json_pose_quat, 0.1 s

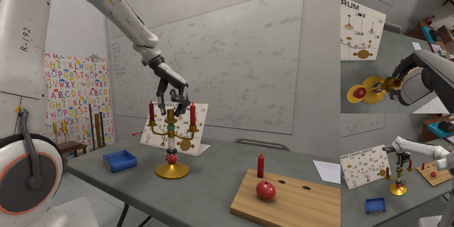R 544 277 268, -15 1 -99, 92 -35 -14, 36, tips 21 38 177, 34 95 178, 9 95 178, -14 57 93, -30 55 84. Base. Camera 127 -311 378, 57 81 -16, 82 -58 -3
{"arm": {"position": [0.544, 0.277, 0.268], "rotation": [0.046, -0.820, -0.567, 0.060], "gripper": 0.036, "thumb": [0.021, 0.038, 0.177], "index": [0.034, 0.095, 0.178], "middle": [0.009, 0.095, 0.178], "ring": [-0.014, 0.057, 0.093], "little": [-0.030, 0.055, 0.084]}, "base": [0.000, 0.000, 0.000]}

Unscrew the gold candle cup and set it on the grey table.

{"arm": {"position": [0.545, 0.276, 0.268], "rotation": [0.051, -0.926, -0.370, 0.056], "thumb": [0.022, 0.037, 0.176], "ring": [-0.014, 0.057, 0.094]}}
